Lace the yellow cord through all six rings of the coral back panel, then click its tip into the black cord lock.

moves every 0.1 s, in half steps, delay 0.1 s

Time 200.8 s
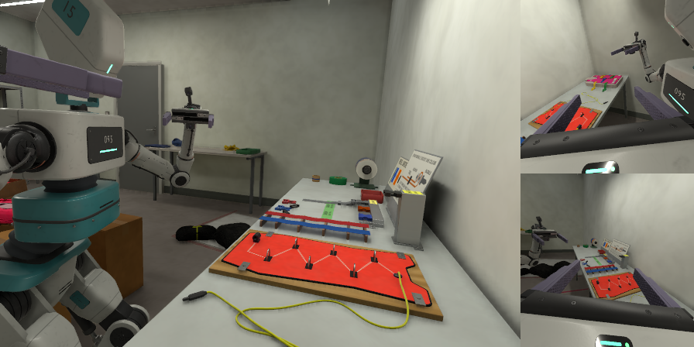C509 R435488362569512572572503431128e367551326 L438498478517518403401500483128e406556564

hold
L506500501499492506500
L514498504498482516500
L516500504497476524500
L516502504497474524500
L516504504497472524500
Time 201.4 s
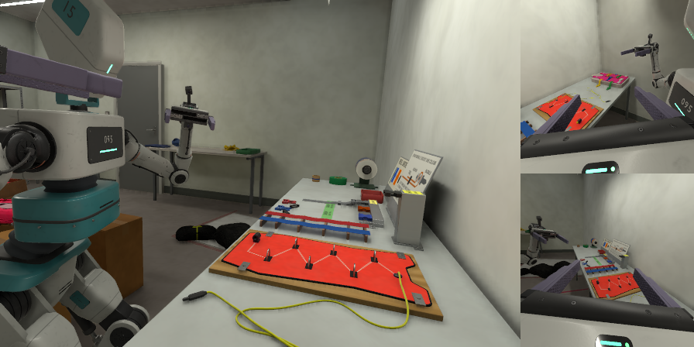C509 R435488362569512572572503431128e367551326 L440498478528519406406487469128e405554567

L515504506497472524500
L513506506497474524500
L513508506497474526500
L511508505497474526500
L510510505497474524500
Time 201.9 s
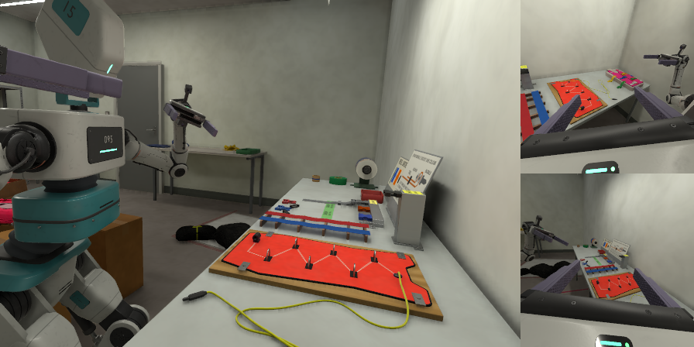C509 R435488362569512572572503431128e367551326 L445500480546526415422465447128e401548574

L508512505499474524500
L507514507499474524500
L505516507497474524500
L503518506497474526500
L501518506497474526500
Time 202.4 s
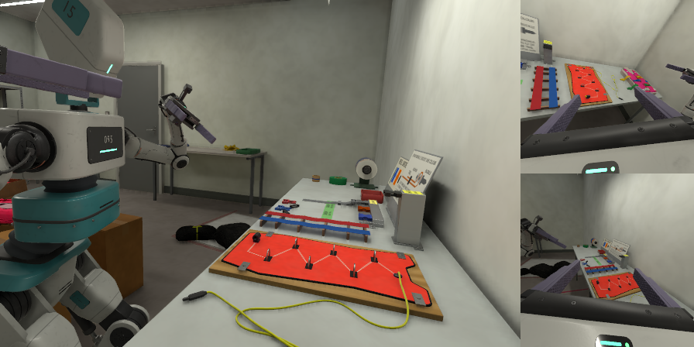C509 R435488362569512572572503431128e367551326 L446504481559536428448449432128e402538578

L501518506497474524500
L501520506497474524500
L499520506499474524500
L495522506500474522500
L495522506498476522500
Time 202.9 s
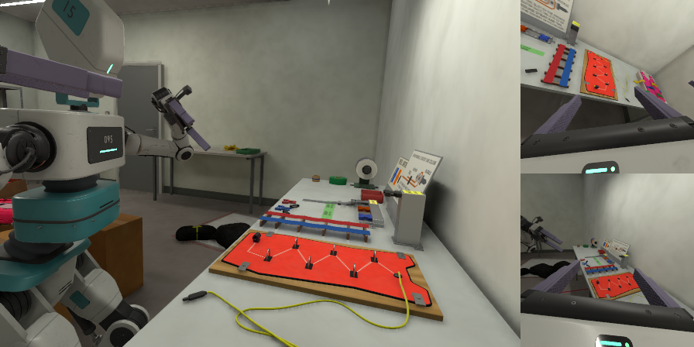C509 R435488362569512572572503431128e367551326 L447509483565550443480439424128e407528577

L495524506497476524500
L493526505497476524500
L491526505500476522500
Re500500500 L491528505499474524500e513462489
L489528505497474524500e502456498
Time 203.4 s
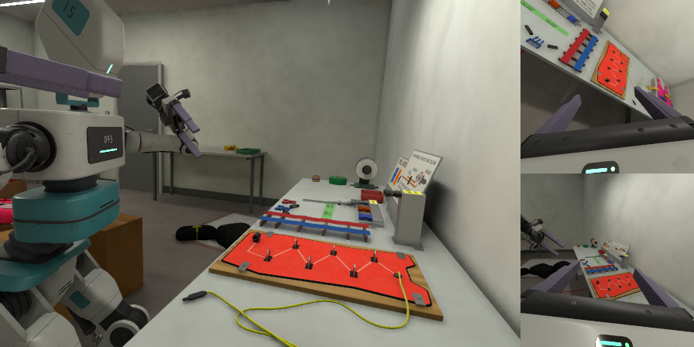C509 R435488362569512572572503431128e367551326 L445516484565563457511436424128e413520572

L487530507497474524500e500458498
L487530507497476524500e500464496
L485532504497476524500e498464498
L483534506497474524500e499464494
L481534506499474524500e498464498
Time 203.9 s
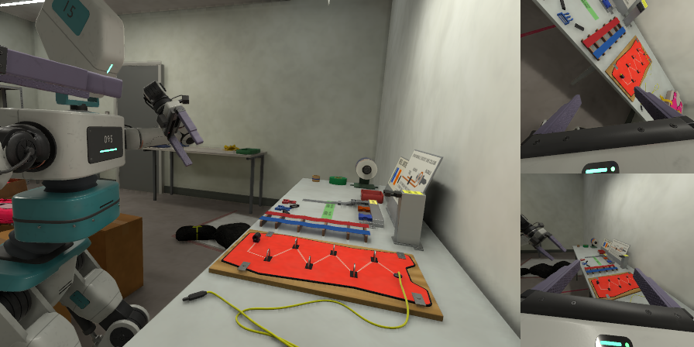C509 R435488362569512572572503431128e367551326 L441525486558576471544441432128e414509571

L481536504499476524500e500472496
L481536504498476522500e496474498
L479538504497476524500e501482494
L477538504497474524500e505486490
L475538503497474524500e501484494
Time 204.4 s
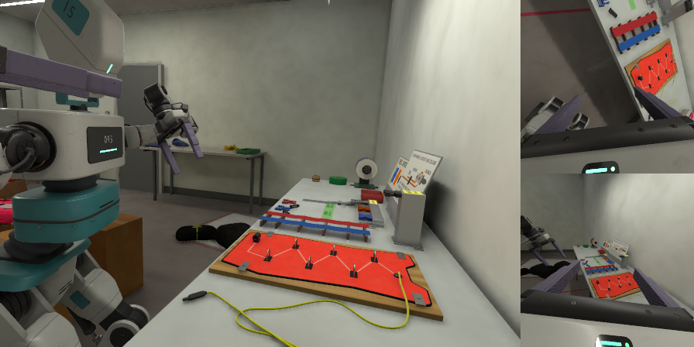C509 R435488362569512572572503431128e367551326 L436535487545587482571453448128e413502570

L475540503497476524500e501490494
L475538503498476522500
L476536501498478520500
L478534502498482518500
L482530502498484516500
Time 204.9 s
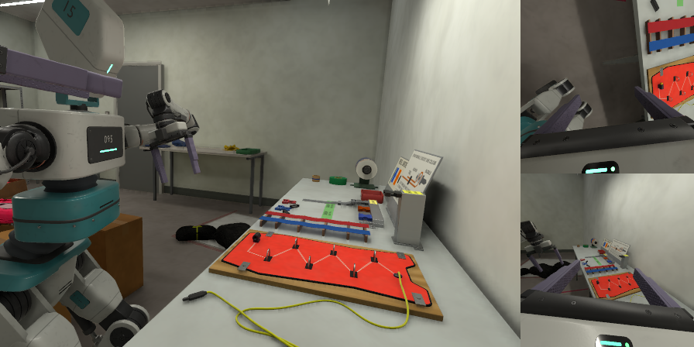C509 R435488362569512572572503431128e367551326 L429545488530595489589468467128e415500568

L488520501499488512500
L494508499
hold
hold
hold
B502500496
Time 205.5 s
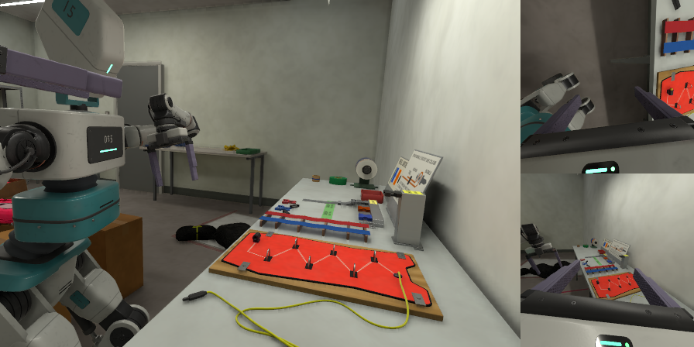C509 R435488362569512572572503431128e367551326 L427549488524597490593474474128e416502568

B509500486
B518500473
R502502498 B527499460
B534498448
L502500498 B539498439
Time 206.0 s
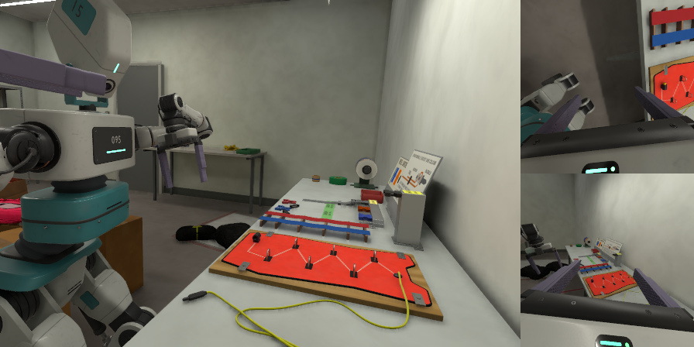C509 R434488354575512565565503424128e364551325 L439549481523597487590474465128e431502563

R500500498 B543497433
B546497428
B548497426
B547497427
B544497431
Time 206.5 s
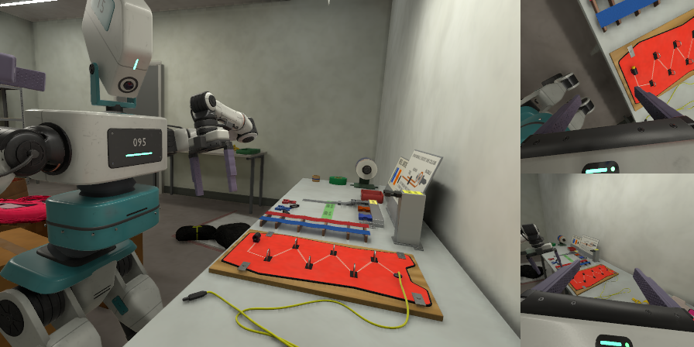C509 R429488332590512542542503409128e354551324 L467549453519597482577474442128e480502535

B540497437
L498500500 B535498445
B529499456
R500500502 B521499468
B512500481
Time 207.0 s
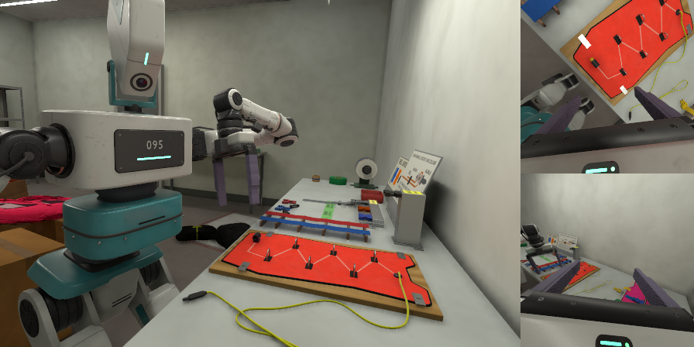C509 R421488317597512523522503403128e345551324 L484549427514597479563475427128e516502502

hold
R502498502 L500498504
hold
hold
hold
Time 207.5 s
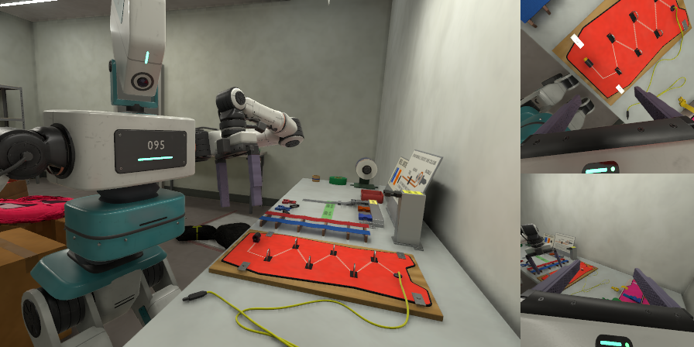C509 R420488316597512521520503402128e344551325 L485549425514597478562474426128e520502497

hold
L496510485502500502460
L490520467506500503460
L486530448508500503460
L483536438508502505500
L479540433507502507460
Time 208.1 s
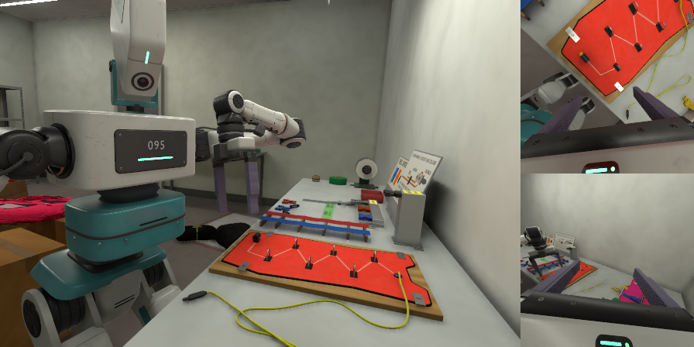C509 R420488316597512520520503402128e344551325 L483553418512598482562478425111e521503487

L479540431509500507460
L480540429510500505460
L480538429508502505476
L479538431507502507500
L481540432507502507500
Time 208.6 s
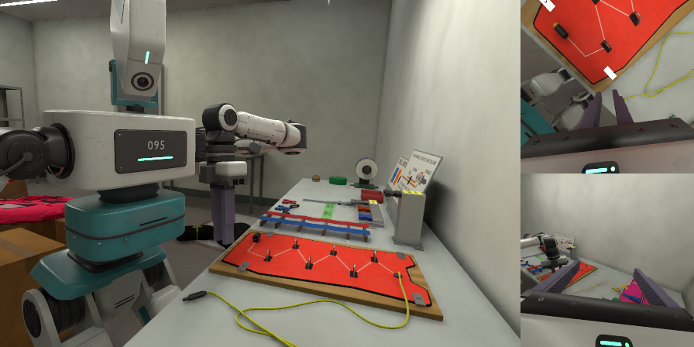C509 R420488315597512520520503402128e344551325 L477564399506599491562489423026e519507464

L481540432508500505500
L481536436508500505500
L484528448506502505500
L490520463504500502500
L494510479
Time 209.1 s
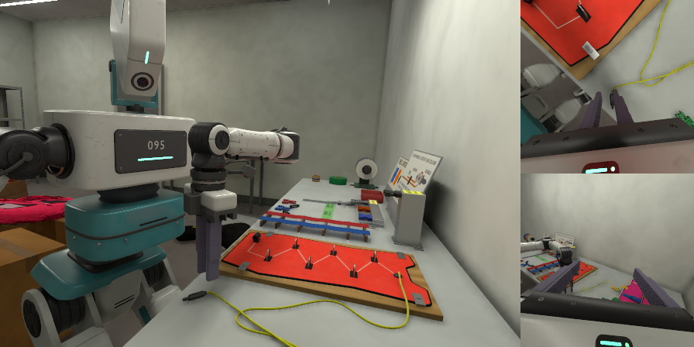C509 R420488315597512520520503402128e344551325 L472574382501600500562500421026e511512446

hold
hold
hold
L502512500500504500500
L502524498500506500500
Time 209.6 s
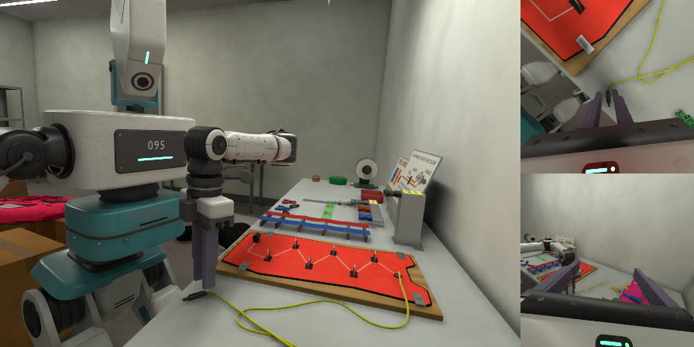C509 R420488316597512521520503402128e344551325 L472575379501600500562500422026e510513443

L502530498500508500500
L500526500
L500514500500504500500
hold
L500502500
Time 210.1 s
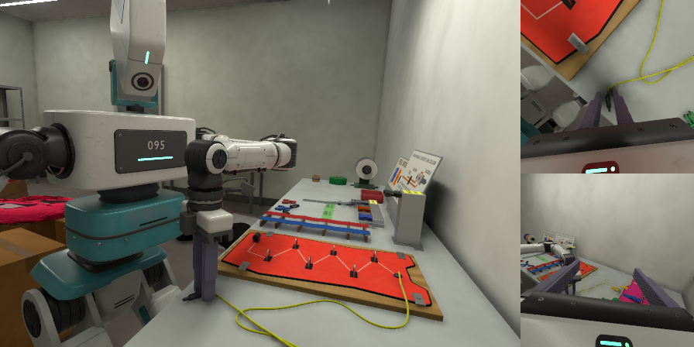C509 R420488316597512521520503402128e344551325 L472581379501600500558500418026e510516443

hold
L500500500
hold
L500498500500500500474
hold
L500500500
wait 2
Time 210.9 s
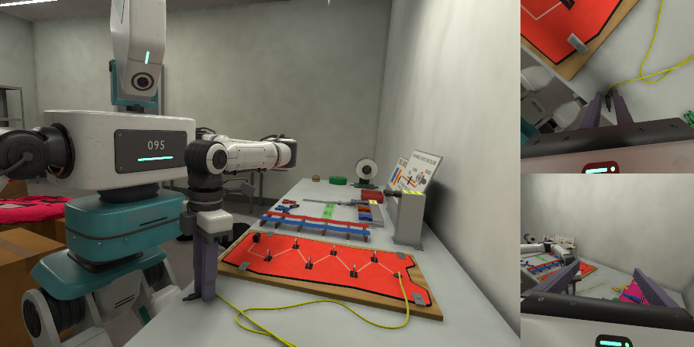C509 R420488316597512521520503402128e344551325 L472581379501600500557500418026e510516443

hold
L500490500
L500472500
L506458499496506498500
L516452498493516493500
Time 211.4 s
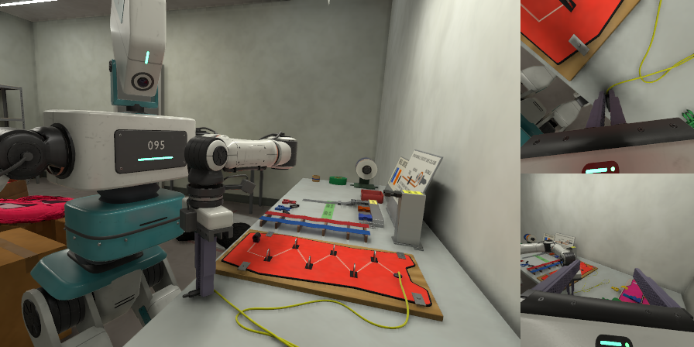C509 R420488315597512521520503402128e344551325 L472578379500600501557500418011e510515443

L524460499491524489500
L528472499489528487500
L528482497489528487500
L528486497489530487500
L530488497490530485500
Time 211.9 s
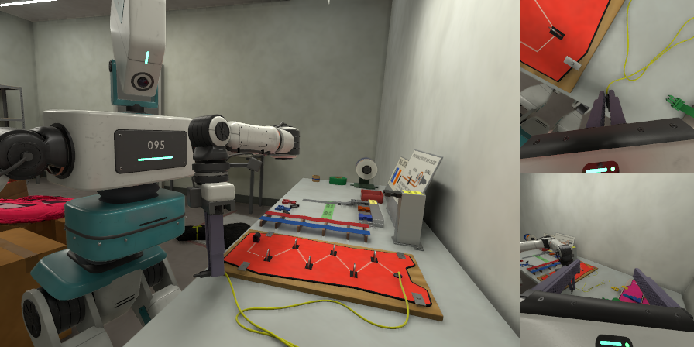C509 R420488316597512521520503402128e344551325 L478569378509599491538488408011e512509448

L530490497488530485500
L528490497487530487500
L529488495489528487500
L529488495490528485500
L526488497490530485500
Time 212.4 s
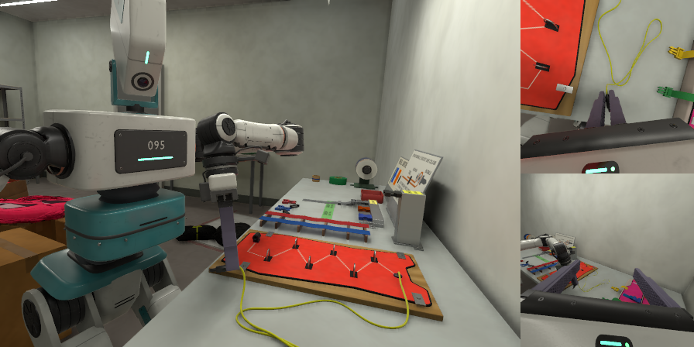C509 R420488316597512521520503402128e344551325 L486566377518595476508474404011e516507456

L526488497487530487500
L528488497487530487500
L526488497489530487500
L525488497489528487500
L519492496491520489500
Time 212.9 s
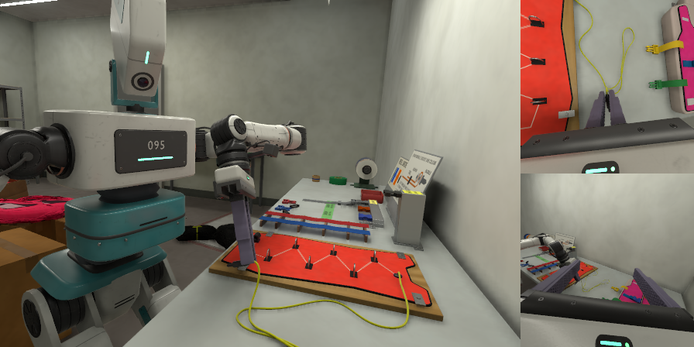C509 R420488316597512521520503402128e344551325 L494563376521589460476465409011e519508467

L508496499496510496500
hold
hold
hold
L522500504502498500500
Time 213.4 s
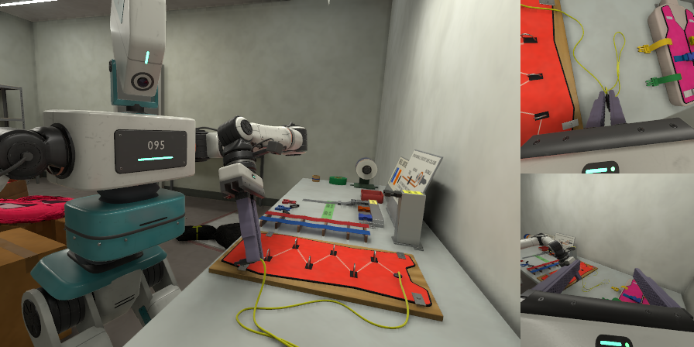C509 R420488316597512521520503402128e344551325 L496561376521587455466463414011e520508471

L545502511504498498500
L569502516508500499500
L588500520510498499500
L600500523512498499500
L604502525512498497500e501492524
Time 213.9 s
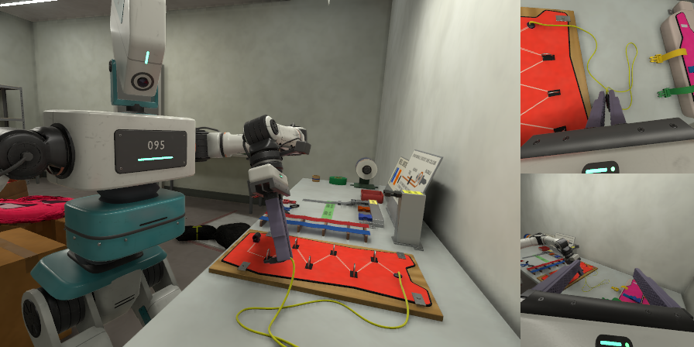C509 R420488315597512521520503402128e344551325 L513561380522589461467469411011e521509476

L604502525513498495500
L606498524513498495500
L606500524512498497500
L606500526512498497500
L604500525512498497500
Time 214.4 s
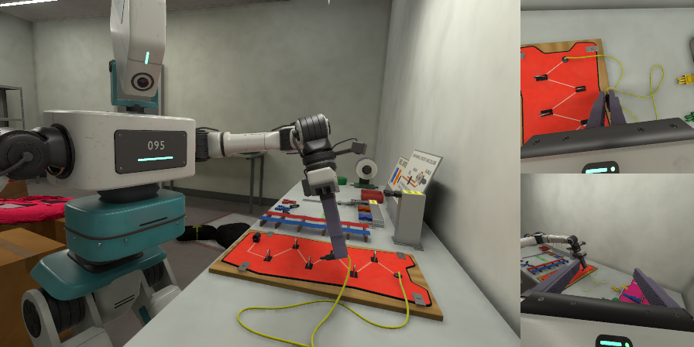C509 R420488315597512520520503402128e344551325 L542562387524593472468481407011e522508480

L604500525511498495500
L602504527512498497500
L599506535512498499500
L588514546512498501500
L574522558511498505500
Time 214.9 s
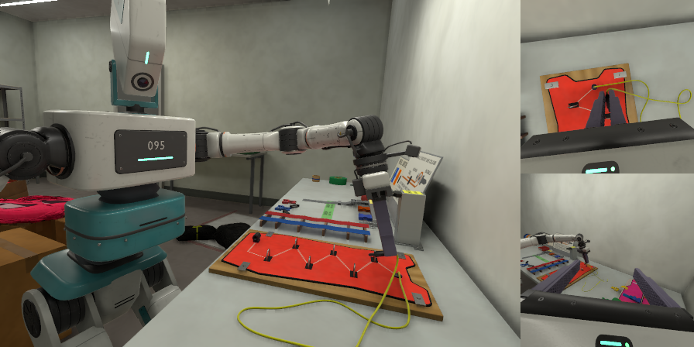C509 R420488315597512520520503402128e344551325 L570563395525596484469492405011e521508474

L555530566509500509500
L541532569509500511500
L529530566507500511500
L518528552507500509500
L506526533505500507500
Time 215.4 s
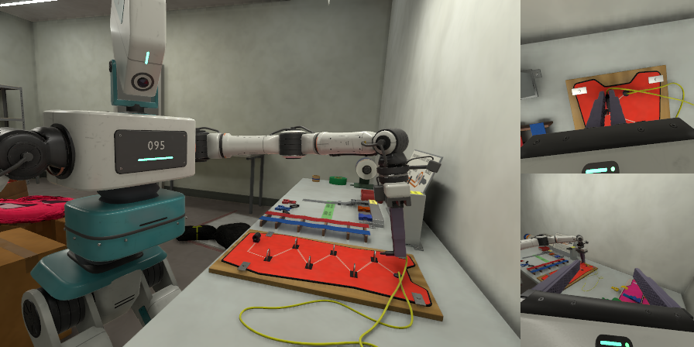C509 R420488316597512520520503402128e344551325 L583571413515598491470496405011e521511473

L494524515505500507500
L481520510505500509500
L471514509507500513500
L467510510508500515500
L465508510508500515500
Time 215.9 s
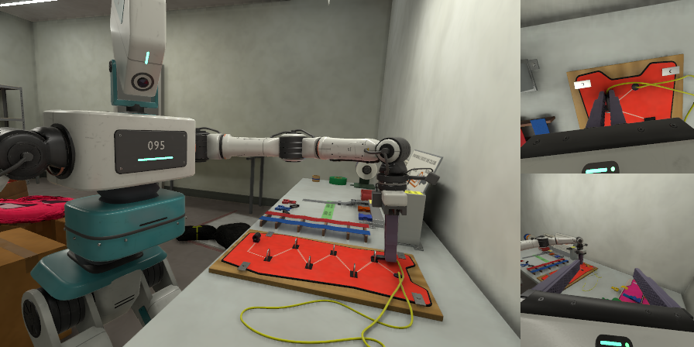C509 R420488316597512521520503402128e344551325 L579576418506600497470499405011e521513473

L477506506505500511500
L492502501
L498500500
hold
hold
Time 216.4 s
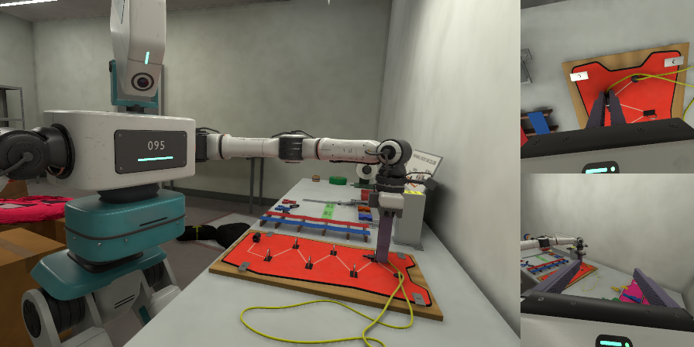C509 R420488315597512521520503402128e344551325 L575577419500600500470500405011e521514471

L500500500500500500527
hold
hold
hold
hold
hold
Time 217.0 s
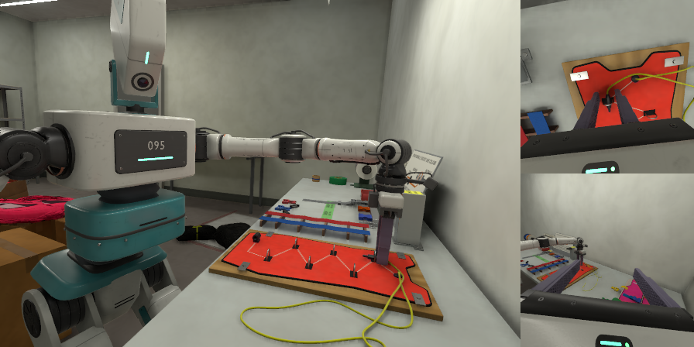C509 R420488316597512521520503402128e344551325 L575577419500600500470500405038e521514471

L498500500
L485500504
L471502509
L467502510
L471500509
L483500506
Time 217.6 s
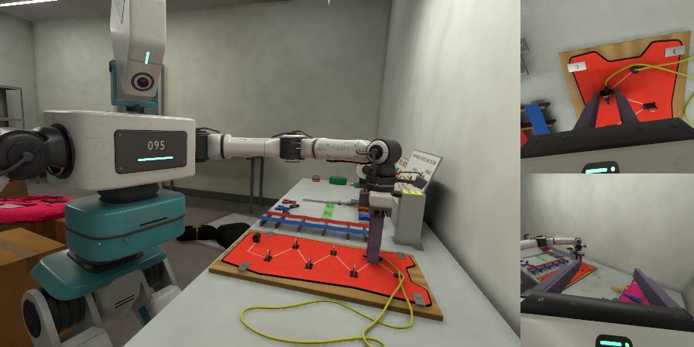C509 R420488316597512521520503402128e344551325 L569577420501600500470500405038e522514478

hold
hold
hold
L498500500500500500462
hold
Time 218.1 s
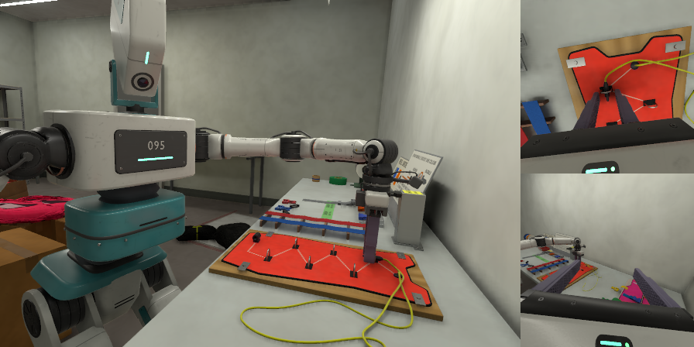C509 R420488316597512521520503402128e344551325 L567577421500600500470500405038e522514481

hold
hold
hold
hold
L494498501
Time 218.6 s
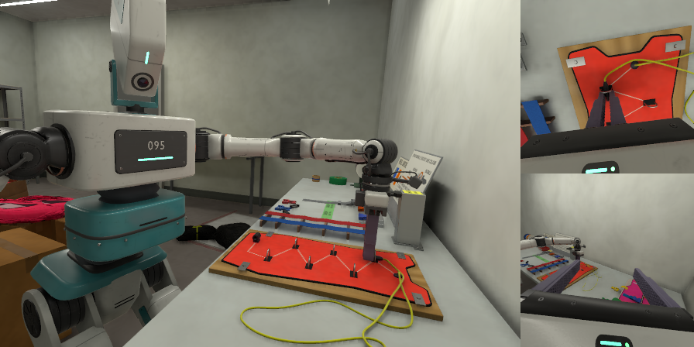C509 R420488316597512521520503402128e344551325 L567577421500600500470500405011e522514481

L479496506
L467496510
L462496512
L468496502
L479498486
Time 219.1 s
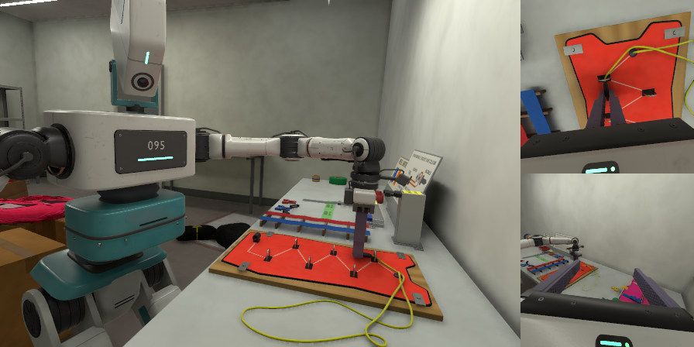C509 R420488316597512521520503402128e344551325 L560576423501600500470500405011e522514487

L490500461
L501500436
L501500420
L495500413
L487500416
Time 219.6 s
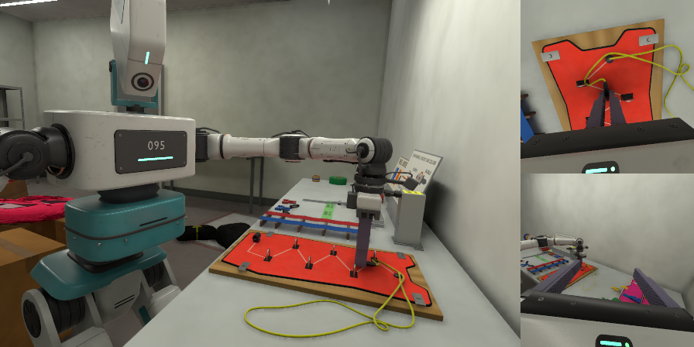C509 R420488315597512520520503402128e344551325 L558576408499600500470500405011e522514475

L482502428
L486504458
L498506502
L504506523
L502502516
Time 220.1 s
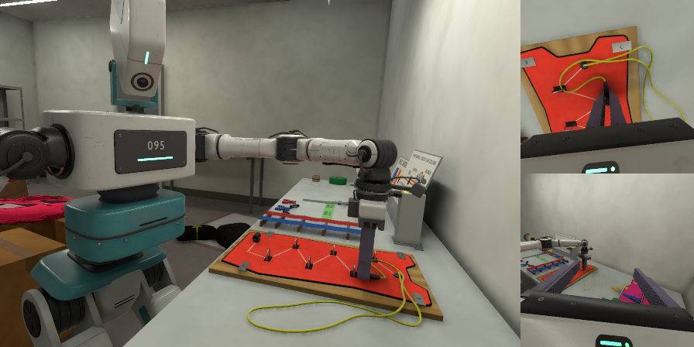C509 R420488315597512520520503402128e344551325 L556577397501600500470500405011e518514462

hold
hold
L500500500
L500500500500500500516
hold
hold
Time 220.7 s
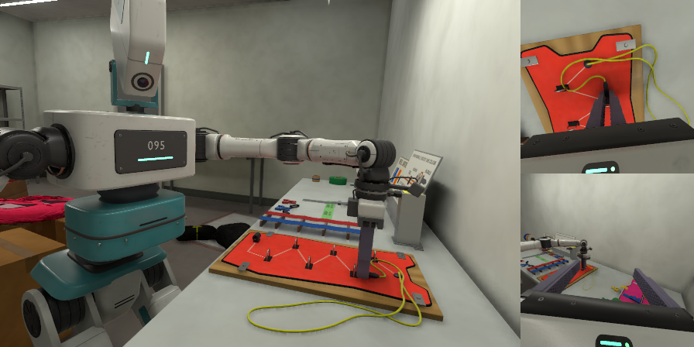C509 R420488316597512521520503402128e344551325 L556577398500600500470500405011e519514464

hold
L508500499
L523500494
L531500489
L532500487
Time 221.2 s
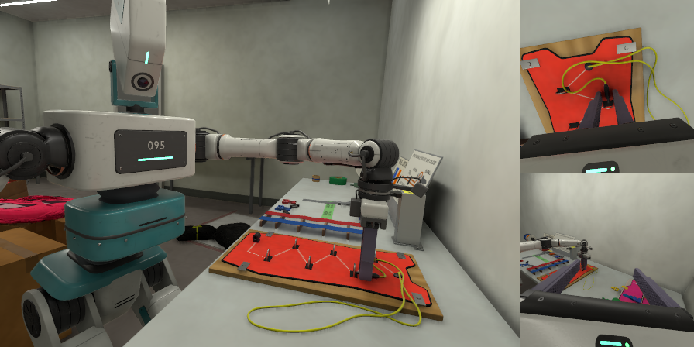C509 R420488316597512520520503402128e344551325 L558577398500600500470500405027e518514462

L525500493
L512500497
hold
hold
L500500500500500500473
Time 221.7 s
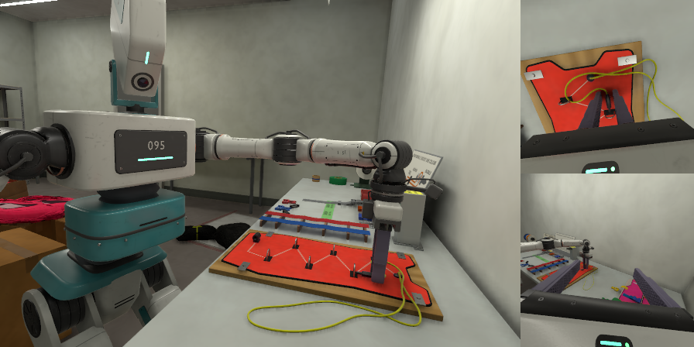C509 R420488316597512520520503402128e344551325 L563577396500600500470500405027e516514454

hold
hold
hold
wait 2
L498500502
L485500504
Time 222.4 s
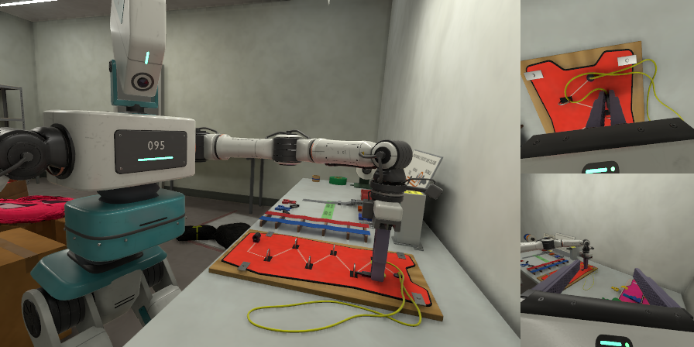C509 R420488316597512521520503402128e344551325 L563577396500600500470500405011e516514454

L471500509
L464500512
L469500511
L481500506
hold
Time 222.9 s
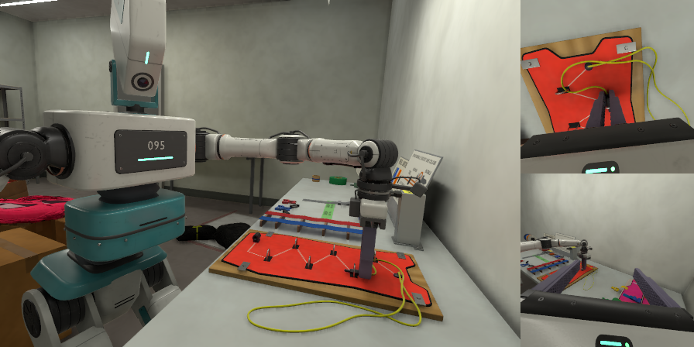C509 R420488316597512521520503402128e344551325 L556577398501600500470500405011e519514464

L498500500
hold
L500500500500500500527
L500500500
hold
hold
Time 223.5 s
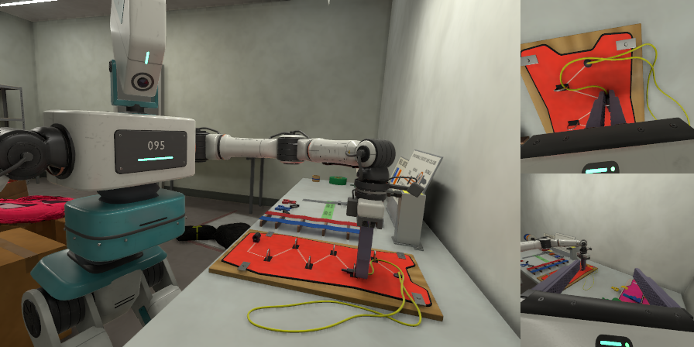C509 R420488316597512521520503402128e344551325 L555577399500600500470500405019e519514464

hold
hold
L498500502
L485500504
L471500509
L467500510
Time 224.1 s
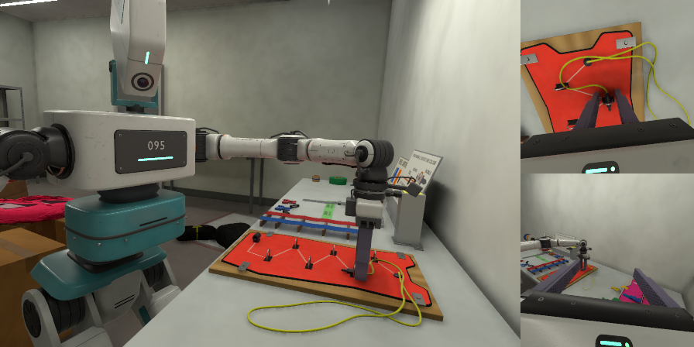C509 R420488315597512521520503402128e344551325 L554577399500600500470500405038e520514466

L471500509e506496523
L483500506e503490510
Le499494506
L500502500
hold
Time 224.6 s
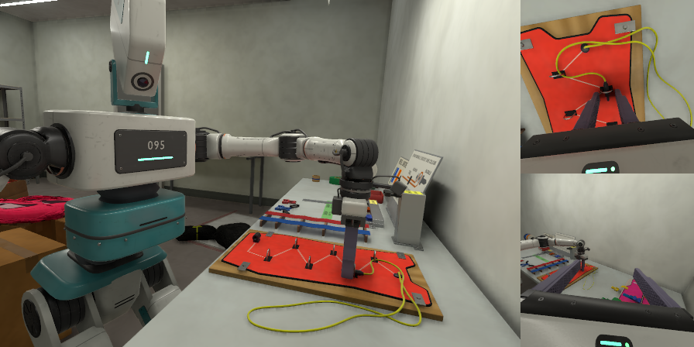C509 R420488316597512521520503402128e344551324 L548578401500600500470500405038e521513471

L500498500500500500462
L500500500
hold
hold
hold
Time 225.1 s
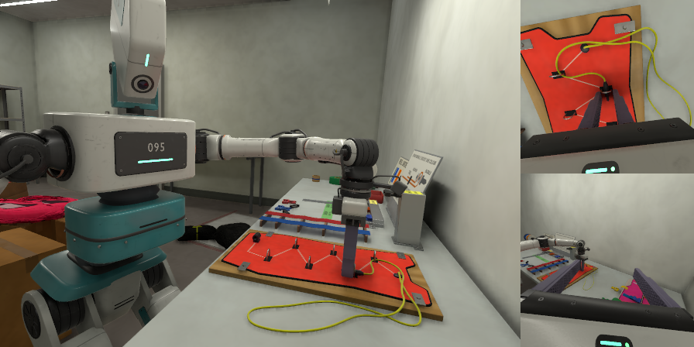C509 R420488316597512521520503402128e343551324 L548577401500600500470500405017e521513471

hold
L498500500
L485498504
L471496509
L464494512
L464496514
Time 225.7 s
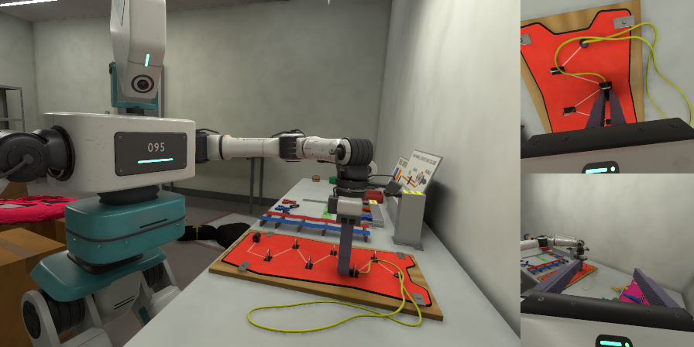C509 R420488316597512521520503402128e343551324 L545577402500600500470500405011e521513473

L479498522
L503498530
L527500545
L542500557
L547500570
